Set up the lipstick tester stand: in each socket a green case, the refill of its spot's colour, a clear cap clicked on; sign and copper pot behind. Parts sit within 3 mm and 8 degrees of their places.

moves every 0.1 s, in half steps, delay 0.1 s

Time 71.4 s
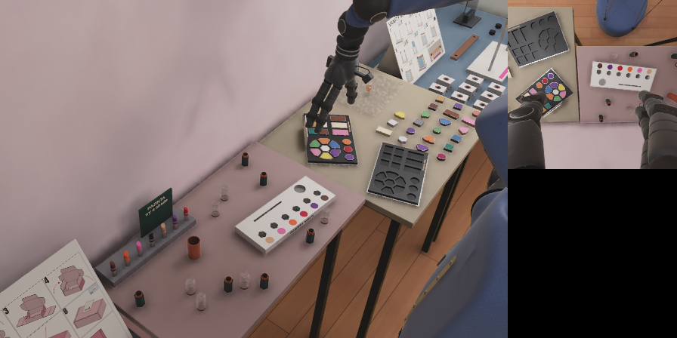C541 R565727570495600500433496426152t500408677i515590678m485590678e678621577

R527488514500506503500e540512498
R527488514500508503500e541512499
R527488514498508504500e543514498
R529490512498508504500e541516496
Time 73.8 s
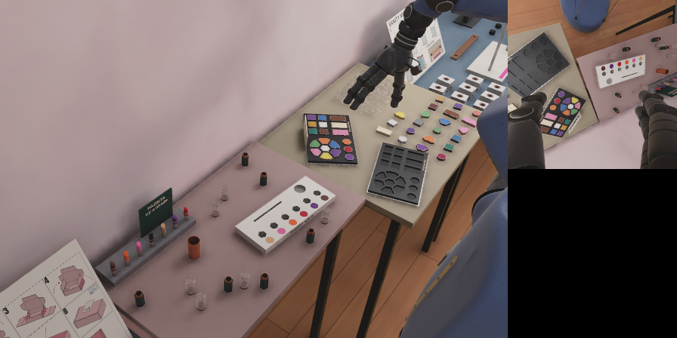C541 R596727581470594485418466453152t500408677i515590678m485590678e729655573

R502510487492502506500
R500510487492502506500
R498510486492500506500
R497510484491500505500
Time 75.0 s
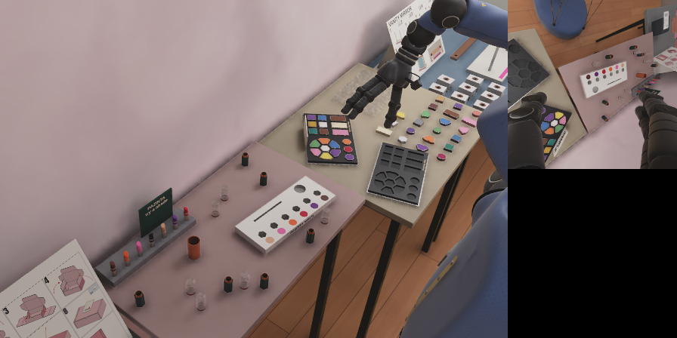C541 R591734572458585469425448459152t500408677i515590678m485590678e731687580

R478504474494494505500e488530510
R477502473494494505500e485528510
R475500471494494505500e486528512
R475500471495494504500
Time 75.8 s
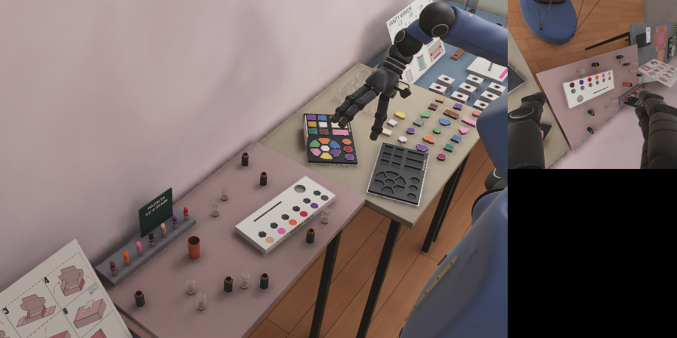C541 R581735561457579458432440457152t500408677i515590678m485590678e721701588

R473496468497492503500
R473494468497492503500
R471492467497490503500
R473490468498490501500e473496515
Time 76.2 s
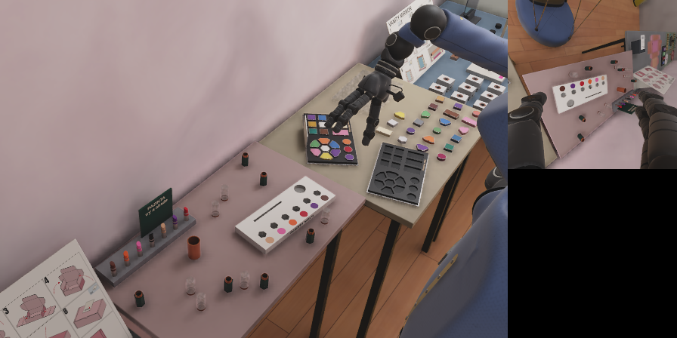C541 R575735554458578453436438455152t500408677i515590678m485590678e711709592

R473490468498492501500e488468508
R475484464498490501500e484466509
R469482458498488501500e471474512
R467488455498488501500e463488516
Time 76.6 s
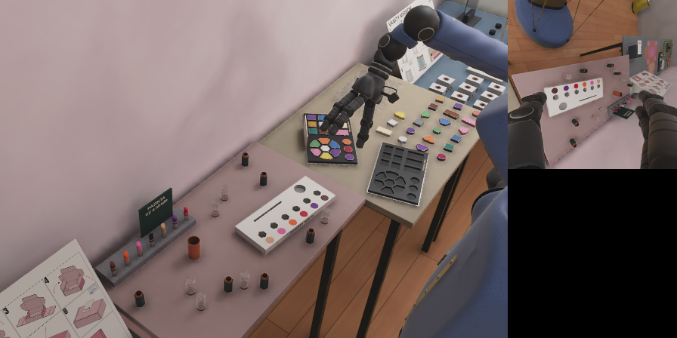C541 R571733550460577450439437452152t500408677i515590678m485590678e706706595

R466484458500488500500e456490516
R473486462501490502500e462492514
R480486467501490502500e471492512
R480484467500490500500e468488509
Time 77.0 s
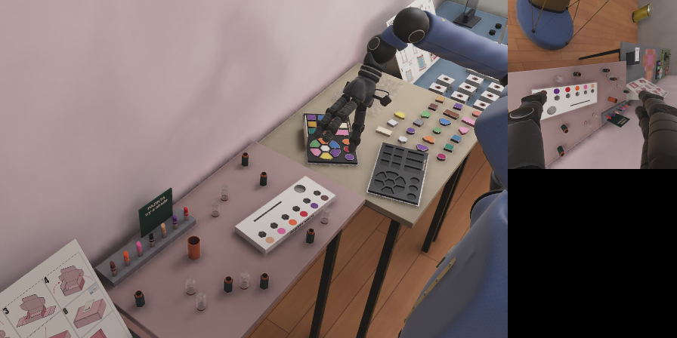C541 R566732543463577448442437448152t500408677i515590678m485590678e699706597

R483492470502492499500e469494510
R483486470503492500500e472488511
R484486472503492500500e474486506
R485488470502492499500e472488508
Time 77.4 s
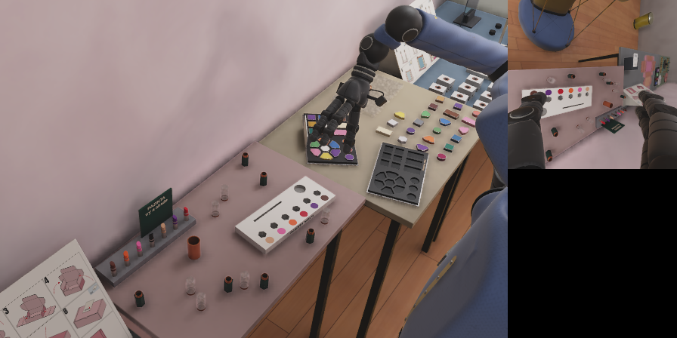C541 R562730537467578446446438444152t500408677i515590678m485590678e691703600

R487490472503492497500e472484508
R488488473504492499500e475482508
R489486475504494499500e475484505
R489488475504494499500e480482507
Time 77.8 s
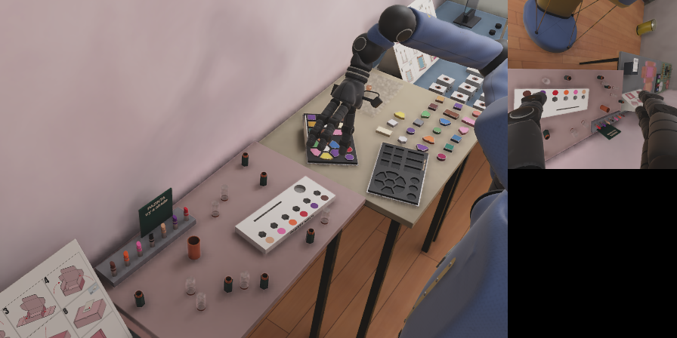C541 R559728532471579446448440439152t500408677i515590678m485590678e683700602

R489492475504494499500e479482503
R489488478504494499500e481482506
R492488478504494499500e479484503
R493490480504494499500e483482501
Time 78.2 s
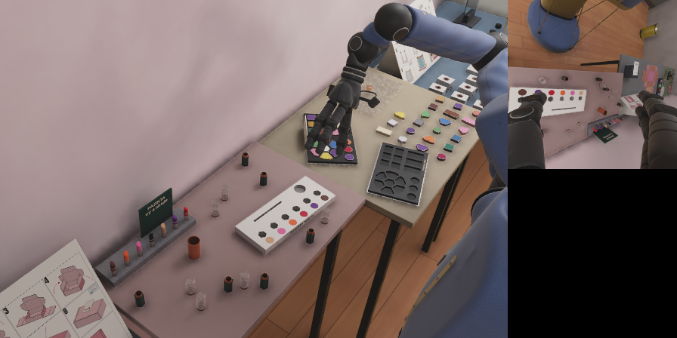C541 R556726527474581448451442435152t500408677i515590678m485590678e675694603

R494490481504494499500e484480500
R494490481504496499500e483482499
R493492482503496497500e484482500
R494492484503496497500e486480499
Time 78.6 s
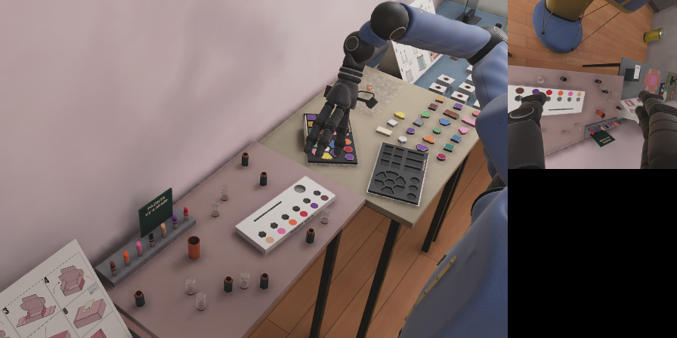C541 R555724524476583449453445432152t500408677i515590678m485590678e672691603

R495490485504496499500e487480498
R497492484504496499500e490480498
R498492486504496499500
R497492487504498499500
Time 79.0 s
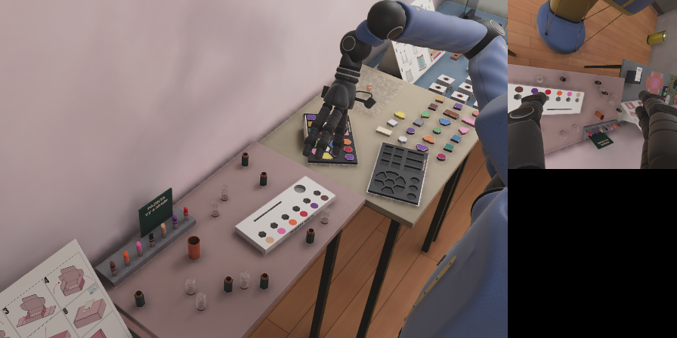C541 R554723521480585451454447428152t500408677i515590678m485590678e667685603

R497492487504498499500e492488499
R498494488504498499500e492484497
R498494488503498497500e496484498
R499494490503498497500e496486498
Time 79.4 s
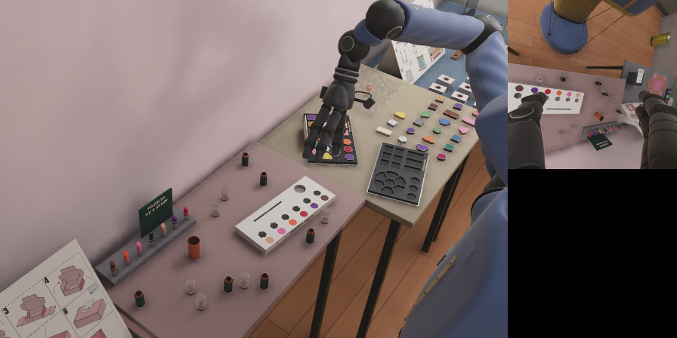C541 R553722519481586453455450426152t500408677i515590678m485590678e664681603

R499494490e495490497
R498494491503498500500e499492498
R499496493503498500500
R499496493503498500500
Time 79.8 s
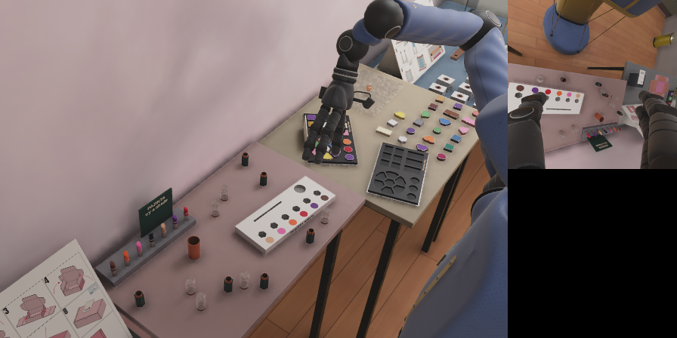C541 R553722518482587454455452425152t500408677i515590678m485590678e662679603

R499494493502498499500
hold
R500496494502500499500
Re506494498
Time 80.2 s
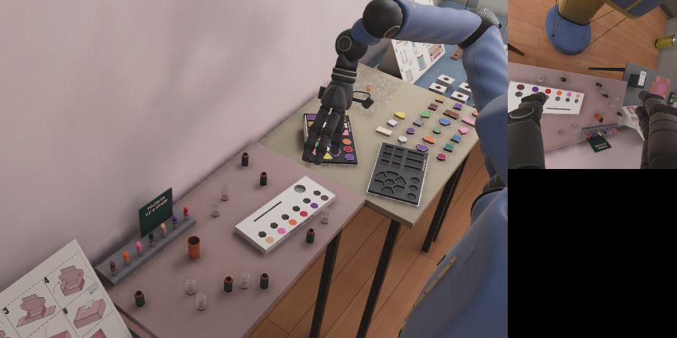C541 R553721518484588455456453424152t500408677i515590678m485590678e661678603

hold
hold
hold
hold
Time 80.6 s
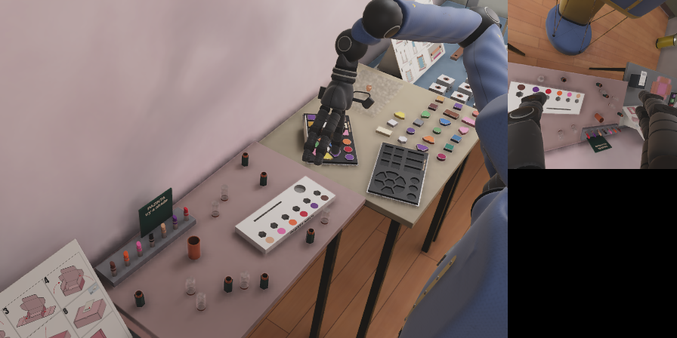C541 R553721517484588456455453424152t500408677i515590678m485590678e661677603

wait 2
R502496493
hold
R500496494
hold
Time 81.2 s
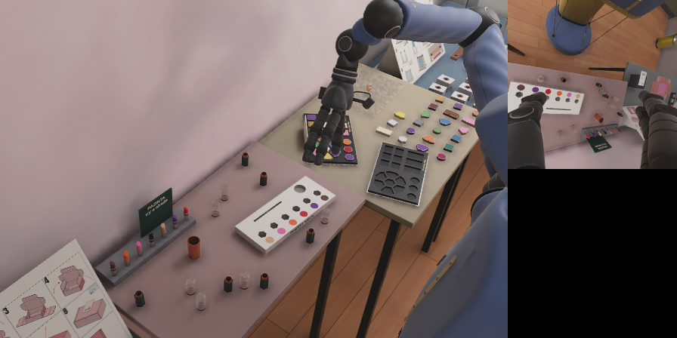C541 R553721517484588455455453424152t500408677i515590678m485590678e661677603

hold
R500518497504498499500t500504500i500496500m500496500e506492498
R499540496512498498500t500512500i500488500m500488500e502478496
R498564494516498497500e495464491
R496582493520498496500t500510499i500489499m500489499e487454490
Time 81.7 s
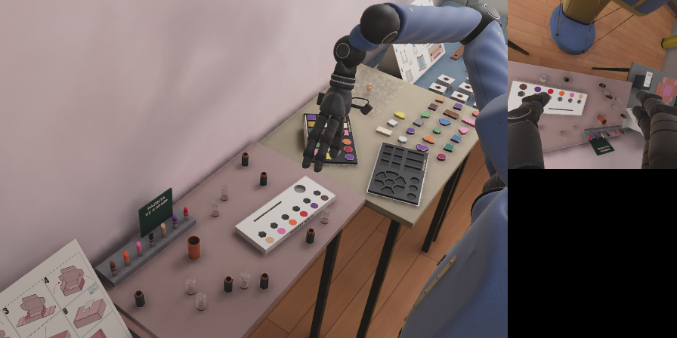C541 R553729517486591461456459420139t500418677i515580679m485580679e659672602

R496594495522498495500t500508499i500489499m500489499e476446487
R498598494523498493500t500507500i500489500m500489500e458468494
R496598495523498493500t500506500i500488500m500488500e443488498
R496598495523498493500t500506500i500487500m500487500e432484495
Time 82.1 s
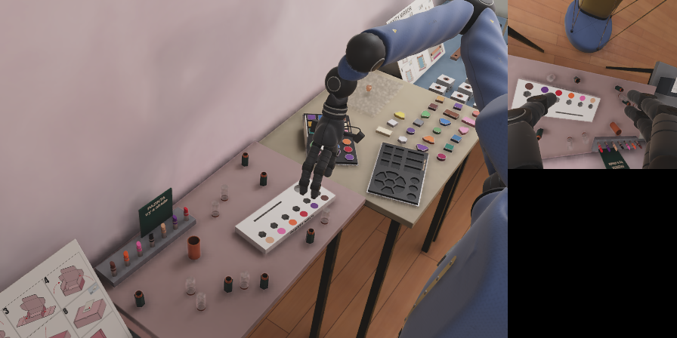C541 R552750517491596475456474414117t500427677i515567678m485567678e649664600

R497596497525498495500t500507500i500488500m500488500e427484491
R498594494523498496500t500508500i500488500m500488500e423500492
R499586493520498496500t500509500i500488500m500488500e424504491
R498570494517498496500t500509500i500488500m500488500e429484484
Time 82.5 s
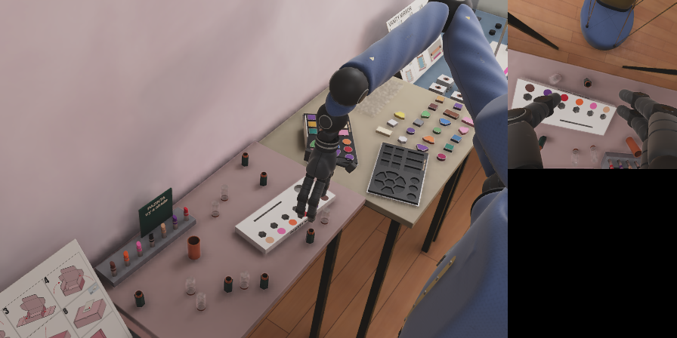C541 R551769517495599489456488411096t500435677i515553678m485553678e636662598

R497548497513498497500t500510500i500488500m500488500e450482487
R500530497510498499500t500510500i500488500m500488500e472494495
R500518497t500509500i500488500m500488500
R500510497503500500500t500511500i500488500m500488500
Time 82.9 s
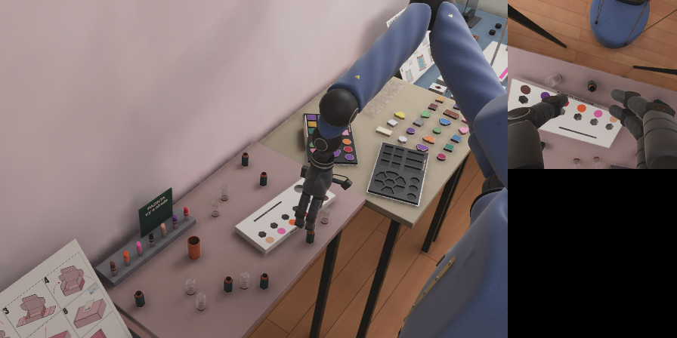C541 R551779517497600497457496410070t500447677i515539678m485539678e624659595

Rt500512500i500488500m500488500
Rt500512500i500495500m500495500
Rt500512500i500495500m500495500
Rt500512500
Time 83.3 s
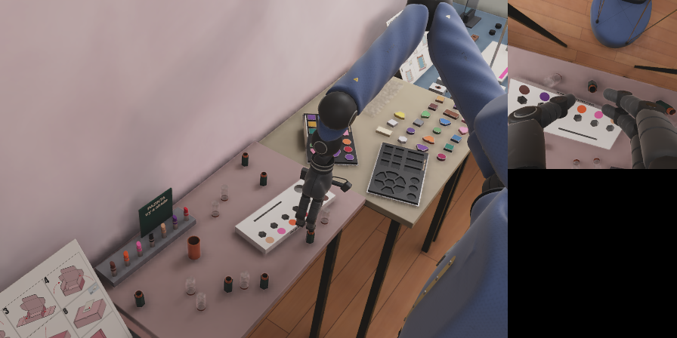C541 R551780517497600498457496410045t500461677i515528678m485528678e622660595

Rt500501500i500499500m500499500
Rt500506498i500493498m500493498
Rt500504500i500499500m500499500
hold
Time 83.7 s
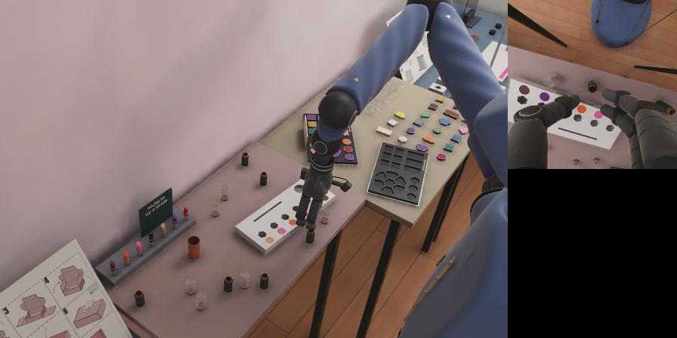C541 R551780517497600498457496410032t500469676i515523677m485523677e622660595

Rt500503501
R502500496t500505498i500496499m500496499
R506506495t500501500i500501500m500501500
R510516497
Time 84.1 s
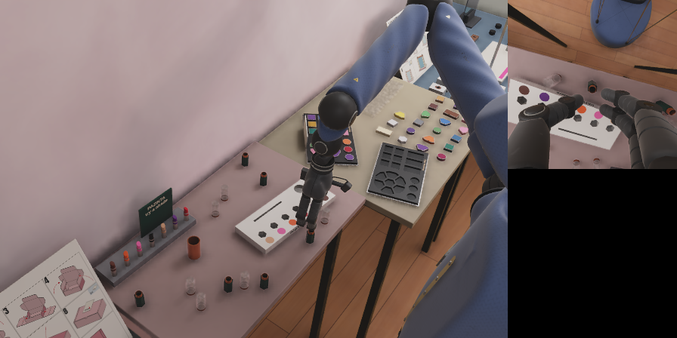C541 R551780517497600498457496410026t500474676i515523677m485523677e622660595

R510526497t500499501
R507534496
R502540496
R500544497e487532503
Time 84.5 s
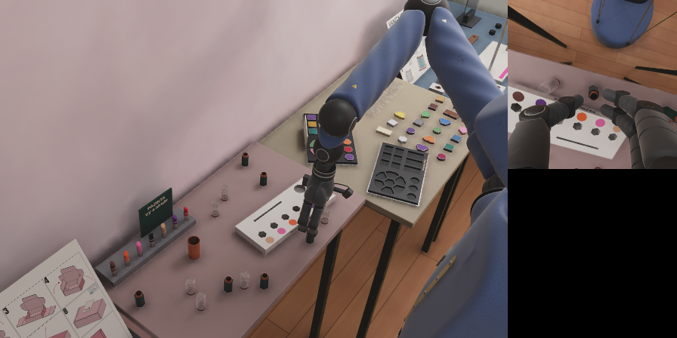C541 R553788517497600498457496410029t500473677i515525678m485525678e620665596

R500536497
R502524496
R500510497
hold
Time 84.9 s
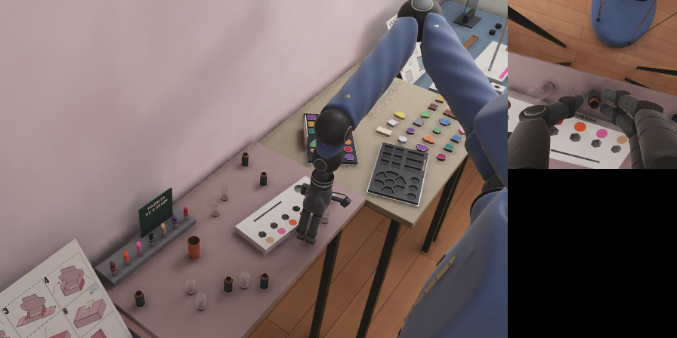C541 R553794516497600498457496410029t500474677i515525678m485525678e618669597

hold
Rt500504500i500497500m500497500
Rt500505500i500496500m500496500
Rt500505500i500496500m500496500
Rt500505500i500496500m500496500
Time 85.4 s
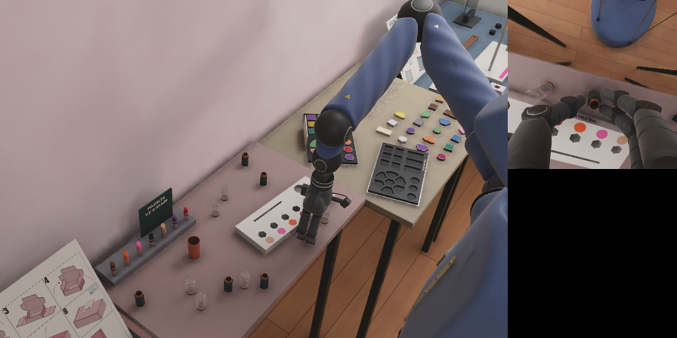C541 R553794516497600498457496410023t500477677i515522678m485522678e618669597

Rt500505500i500496500m500496500
Rt500505500i500496500m500496500
Rt500505500i500496500m500496500
Rt500499500i500495500m500499500
Ri500495500m500501500
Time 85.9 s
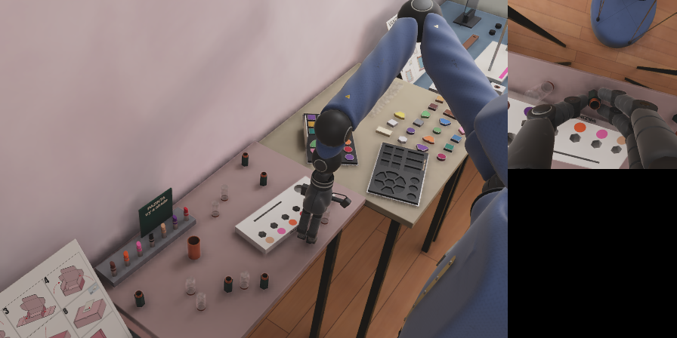C541 R553794516497600498457496410013t500483677i515518678m485518678e618669597

Rt500505498i500498499m500497499
Rt500511497i500495498m500494498
hold
R500494497t500510497i500493497m500493498
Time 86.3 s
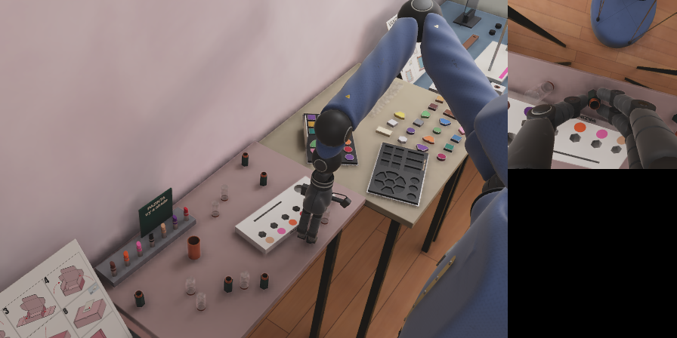C541 R553794516497600498457496410012t500483677i515517678m485518678e618669597

R495480497502502499500t500509496m500492497
R485464497502506499500i500492497
R453458498500514500500t500509496
R424460497500520500500i500492497e460474481
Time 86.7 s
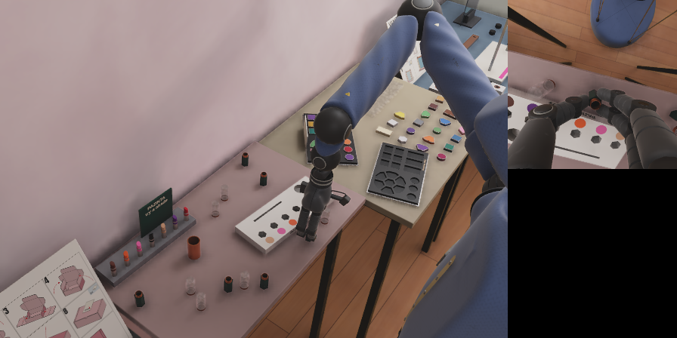C541 R550789517497600498455497411010t500484676i515517678m485517678e616665595

R402466496500526500500t500510496m500492497e442476476
R395470494500528500500i500491497e438482474
R404478495501526502500t500511495m500491497e442490476
R416484498501520502500e451494479
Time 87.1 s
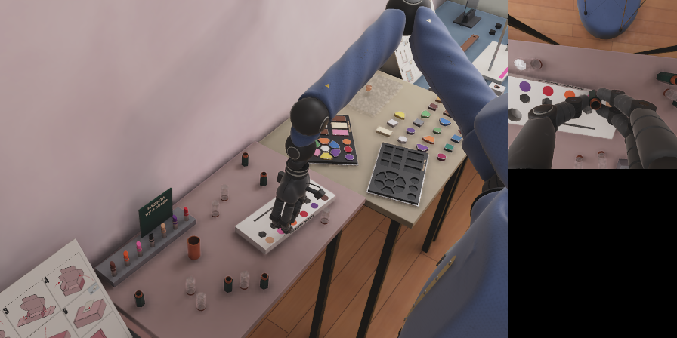C541 R530783516497600498439497421010t500484676i515517678m485517678e603661589

R441496498501514502500t500512495i500490496m500490497
R463508497500508503500t500512495
R486514496500504503500
R496512498m500490496
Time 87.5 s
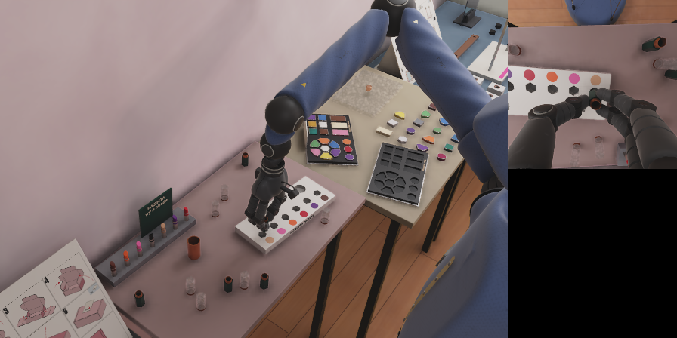C541 R519783516497600499432497427010t500485676i515516678m485517678e597661587

R500506497
hold
hold
hold
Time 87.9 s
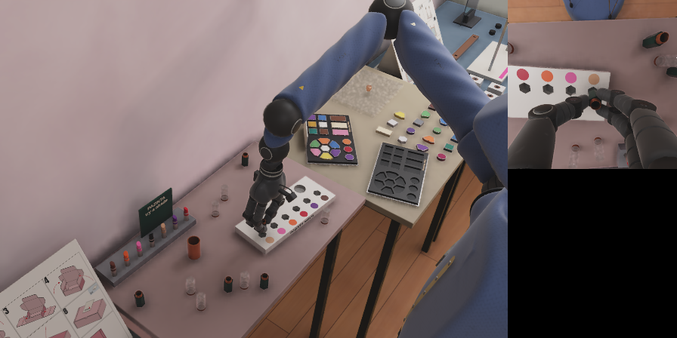C541 R518785516496600499432496427009t500485676i515516678m485517678e596663587

hold
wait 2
R502500499500502500500
R503504500498504501500
R506508500497506503500
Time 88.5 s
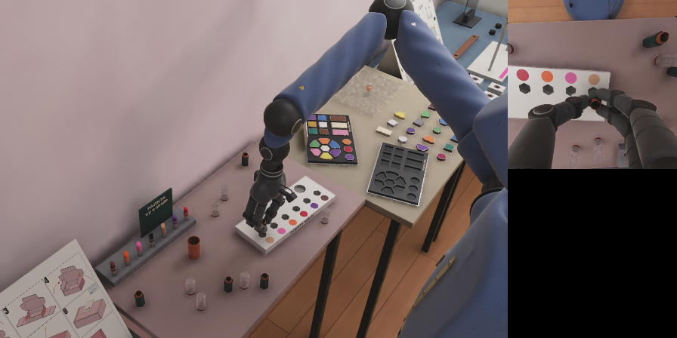C541 R519785516496600498431496428009t500485676i515516678m485517678e597663587

R504508499
R502508499
R499508496
R499510496
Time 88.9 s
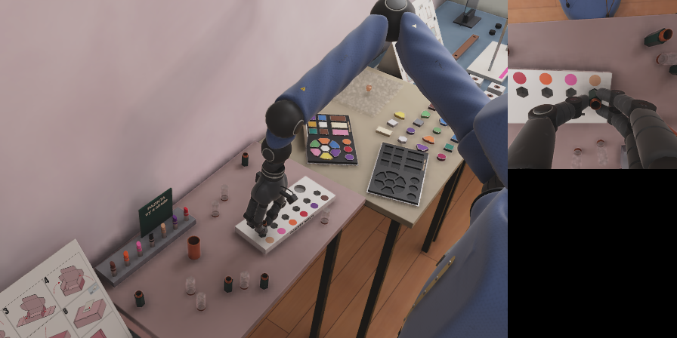C541 R519788516495600497430495429009t500485676i515516678m485517678e598665588

R500508497
R502508499
R502508499
R500508497
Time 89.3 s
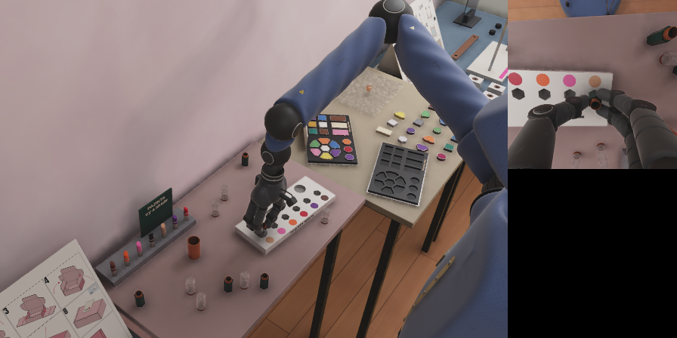C541 R519790516495600497430494429009t500485676i515516678m485517678e597667589

R500508497
R500506497
hold
hold
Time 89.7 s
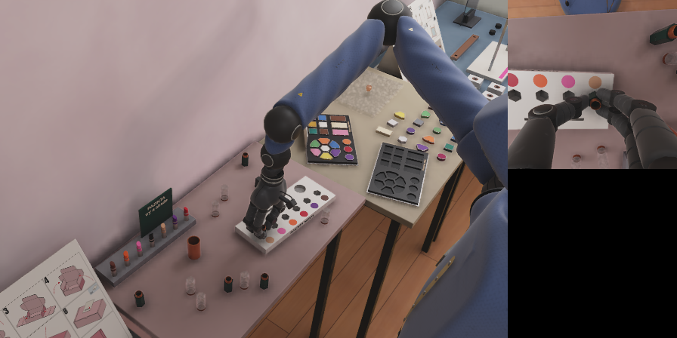C541 R519791516495600497430494429011t500484676i515517678m485517678e597668589

R500500497t500509497i500493498m500493498
Rt500503499i500498499m500498499
Rt500499500i500501500m500501500
Rt500498500i500502500m500502500
Rt500497500i500503500m500503500
Rt500495500i500504500m500504500
Rt500491500i500508500m500508500
Rt500493500i500509500m500509500
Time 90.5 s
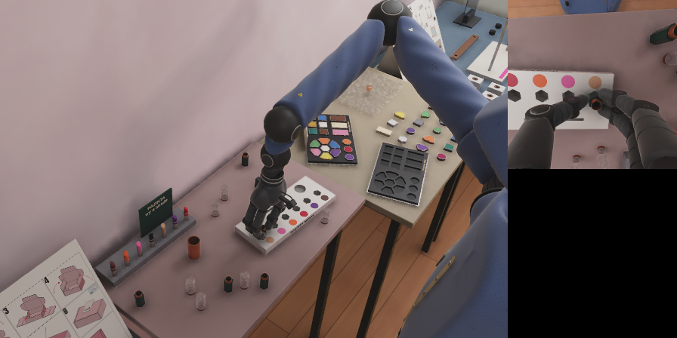C541 R519792516495600497430494429021t500478677i515521678m485522678e597668589

Ri500508500
Ri500501500m500501500
R502492499i500498500m500498500
R503476497e507488499
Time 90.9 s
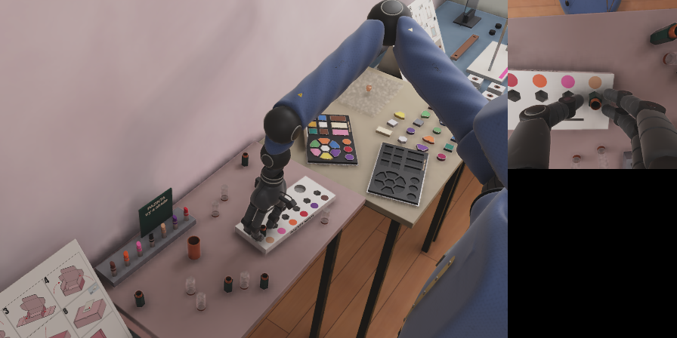C541 R519792516495600497430495429031t500474677i515527678m485527678e597668589

R496458493500498500500e507474496
R477442480498494501500e494468487
R455442465498488501500e473470478
R430462449497482503500e446482467
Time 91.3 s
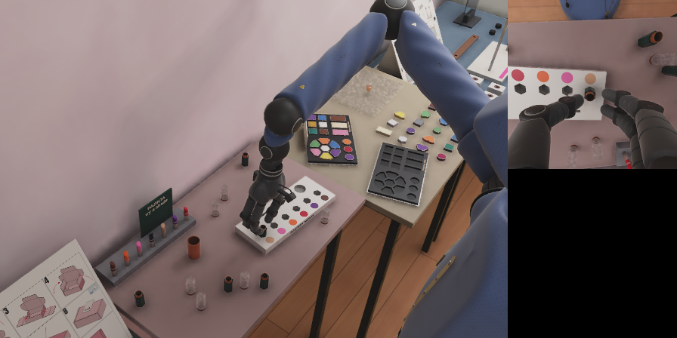C541 R516783514494600497432494427029t500474677i515525678m485526678e597663587

R416484438497478503500e427496460
R410494432497476505500e420506455
R409494433497474505500e426506456
R412494433497472505500e427506454
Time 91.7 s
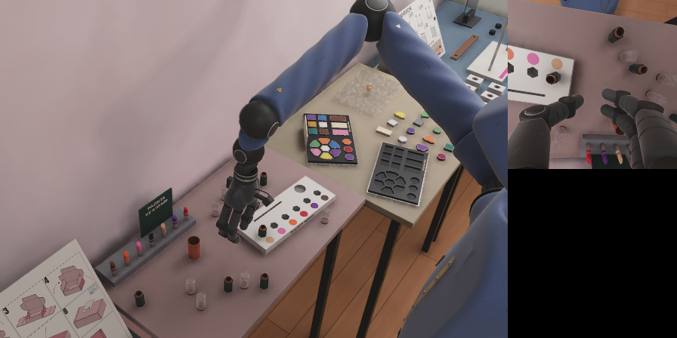C541 R496780500493600493447490416029t500474677i515525678m485526678e578660576

R410494432495472507500e430508452
R410494432495472507500e433510452
R409494433495470507500e435508448
R408494432497470508500
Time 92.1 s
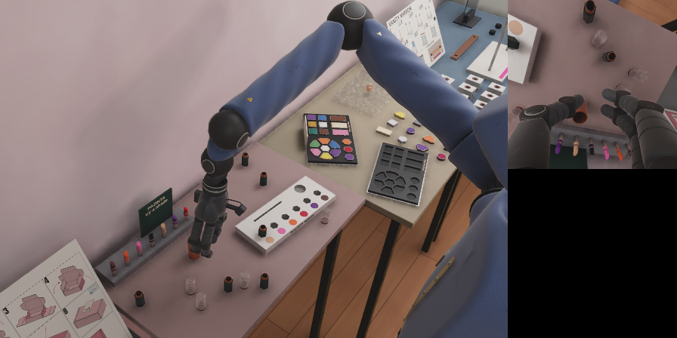C541 R480779487492599489463486408029t500474677i515525678m485526678e567661567

R409496433497472508500
R410494432495472507500
R410496432495472507500e439508434
R410498432495474507500
